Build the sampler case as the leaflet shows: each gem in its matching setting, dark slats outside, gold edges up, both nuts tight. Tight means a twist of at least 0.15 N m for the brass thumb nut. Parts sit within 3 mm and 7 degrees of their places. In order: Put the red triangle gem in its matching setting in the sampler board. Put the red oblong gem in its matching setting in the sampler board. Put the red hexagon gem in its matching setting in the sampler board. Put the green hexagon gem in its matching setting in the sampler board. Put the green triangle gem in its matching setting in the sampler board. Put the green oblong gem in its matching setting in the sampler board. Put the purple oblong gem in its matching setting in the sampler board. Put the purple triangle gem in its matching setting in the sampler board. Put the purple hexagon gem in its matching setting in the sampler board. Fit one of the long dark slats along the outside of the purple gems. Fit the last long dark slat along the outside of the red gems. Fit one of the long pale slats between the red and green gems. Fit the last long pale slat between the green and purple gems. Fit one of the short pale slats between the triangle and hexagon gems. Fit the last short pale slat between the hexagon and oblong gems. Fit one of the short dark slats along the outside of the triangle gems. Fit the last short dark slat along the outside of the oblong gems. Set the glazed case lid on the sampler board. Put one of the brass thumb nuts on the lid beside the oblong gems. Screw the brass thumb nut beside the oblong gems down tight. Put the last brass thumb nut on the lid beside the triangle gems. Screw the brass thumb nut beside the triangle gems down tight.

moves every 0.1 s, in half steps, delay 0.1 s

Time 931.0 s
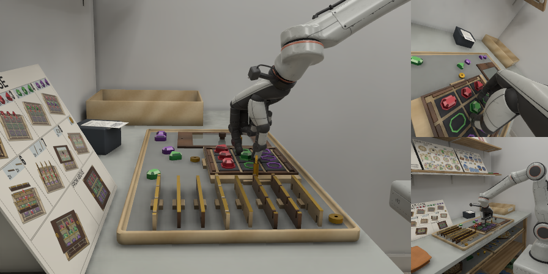C514 R526570508499600501445499583024t521534677i521600678m509561602r486557592l469558581e641462499

R496462501500496500500i500498500m500501503l501499501
R482470504500488500500r500500501l500499501
R459484510500476500500l500499501
R434496516500460500500l501499501
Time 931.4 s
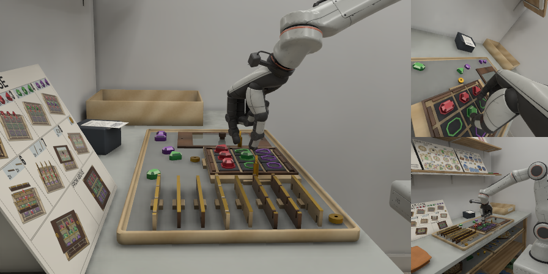C514 R523564508499600501439498579023t521535676i522598678m509561605r486557594l469557583e643461500

R411500521500446500500l501499501
R404498523499440501500l501499501
R414496521500448503500
R424494520500454506500
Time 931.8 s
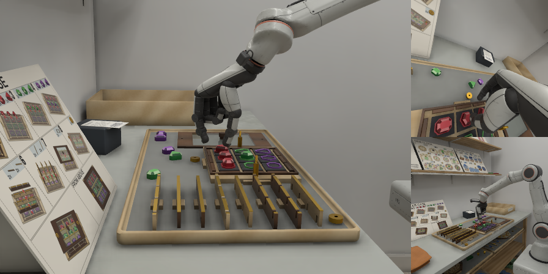C514 R504564512501600501413501550023t521535677i522598678m509561605r486557594l470556584e634464501

R429500517499456507500
R434506518499460504500
R438510517499464504500
R448512513497470506500
